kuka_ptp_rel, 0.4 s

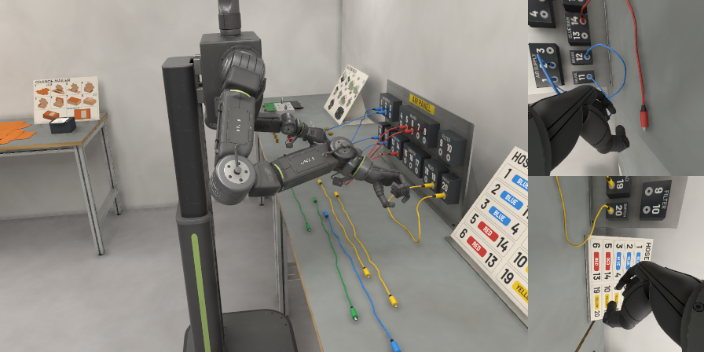R joints -23 49 1 127 -5 -58 5, 433 -406 173, 30 -67 -68, 93 35 7, 13, tips 14 22 91, 14 57 92, 6 37 62, -8 34 56, -18 33 51. L joints -26 30 11 104 8 -24 -30, 416 446 50, 40 62 -68, -87 49 -7, 14, tips 14 -21 91, 14 -58 91, 5 -37 62, -8 -34 55, -18 -32 50. Torso joints 880. Base. Camera 18 -1386 687, 7 92 -38, 99 -10 -5

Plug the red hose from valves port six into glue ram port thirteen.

R: PTP_REL {A1 0.04, A2 -0.03, A3 -0.06, A4 0.03, A5 -0.06, A6 -0.06, A7 -0.01}
R: GRIP(12.8)
L: PTP_REL {A1 7.48, A2 -17.91, A3 6.52, A4 -2.04, A5 -18.15, A6 -5.39, A7 2.31}
L: GRIP(13.8)
